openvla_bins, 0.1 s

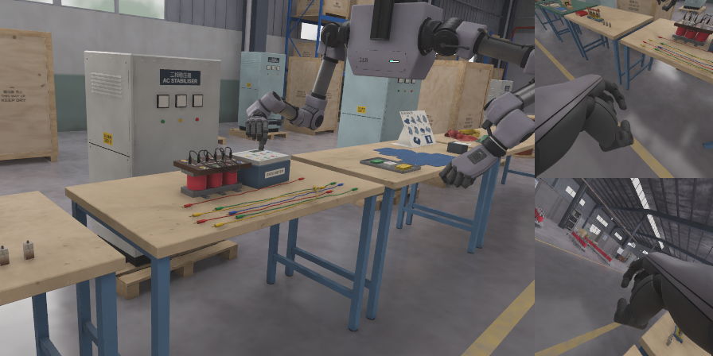R -18 -104 1429, -1 93 -38, 3 -38 -93, 10, tips 16 29 109, 22 64 109, 5 44 74, -11 40 66, -27 37 59. L 546 15 1243, -2 70 71, 96 -19 22, 10, tips 16 -29 108, 22 -63 109, 5 -44 74, -11 -40 66, -27 -38 59. Base. Camera 552, 7 -96 -26

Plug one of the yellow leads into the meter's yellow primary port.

128 128 128 128 128 128 25 128 128 128 128 128 128 128 128 128 128 128 128 128 128 128 128 128 128 128 128 128 26 128 128 128 128 128 128 128 128 128 128 128 128 128 128 128 125 123 128
